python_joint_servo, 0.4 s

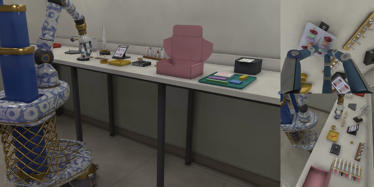R joints 45 15 45 108 -19 52 32, 503 -67 840, 18 -8 -98, 90 -39 20, 19, tips 0 -35 146, 8 4 147, -7 4 147. Torso joints 331. Base. Camera -1297 -922 1153, 92 24 -30, 24 -97 -1
arm.servo_j([0.790, 0.260, 0.780, 1.891, -0.329, 0.899, 0.553])
arm.gripper.move(0.019)
arm.move_thumb(0.000, -0.035, 0.146)
arm.move_index(0.008, 0.004, 0.147)
arm.move_middle(-0.007, 0.004, 0.147)
torso.move(0.331)
base.move(0.000, 0.000, 0.000)

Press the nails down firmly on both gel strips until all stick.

arm.servo_j([0.792, 0.254, 0.781, 1.899, -0.325, 0.895, 0.552])
arm.move_index(0.007, 0.004, 0.147)
